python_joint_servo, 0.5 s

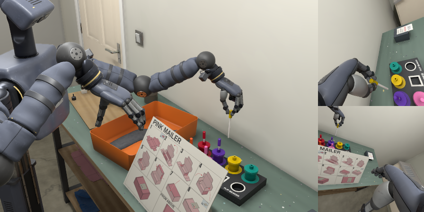R joints 89 54 -50 122 -99 100 -132, 459 -200 1321, 0 0 -100, 97 26 0, 96, tips 15 -12 123, 21 106 124, 4 106 125, -13 107 122, -28 104 102. L joints 61 20 -20 67 30 -82 3, 731 266 1156, 4 0 -100, -99 12 -4, 4, tips 15 -36 124, 23 -55 126, 6 -55 125, -10 -43 56, -22 -42 51. Torso joints 833. Base. Camera 792 -974 1783, -24 86 -44, 96 26 -2
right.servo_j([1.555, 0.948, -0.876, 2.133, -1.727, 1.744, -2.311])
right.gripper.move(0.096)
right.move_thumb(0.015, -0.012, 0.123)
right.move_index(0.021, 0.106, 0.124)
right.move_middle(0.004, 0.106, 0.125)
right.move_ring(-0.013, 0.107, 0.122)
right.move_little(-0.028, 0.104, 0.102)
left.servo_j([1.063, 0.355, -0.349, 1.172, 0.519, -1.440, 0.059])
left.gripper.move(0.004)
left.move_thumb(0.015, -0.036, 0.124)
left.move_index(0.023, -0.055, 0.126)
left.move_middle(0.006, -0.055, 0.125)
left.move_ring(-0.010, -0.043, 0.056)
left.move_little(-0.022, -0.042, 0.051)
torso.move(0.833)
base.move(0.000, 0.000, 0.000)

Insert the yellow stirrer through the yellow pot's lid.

right.servo_j([1.556, 0.948, -0.875, 2.134, -1.726, 1.744, -2.310])
left.servo_j([1.091, 0.252, -0.389, 0.964, 0.526, -1.269, -0.045])
left.gripper.move(0.000)
left.move_thumb(0.016, -0.047, 0.121)
left.move_index(0.022, -0.049, 0.123)
left.move_middle(0.006, -0.051, 0.123)
left.move_little(-0.021, -0.041, 0.051)
